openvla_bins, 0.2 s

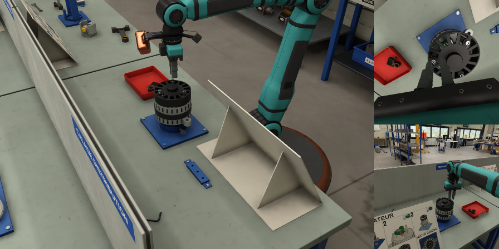R -48 -185 1351, 1 79 61, 23 60 -77, 17. Base. Camera 894, -1 -79 -61

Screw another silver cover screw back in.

127 133 136 126 69 84 39 128 128 128
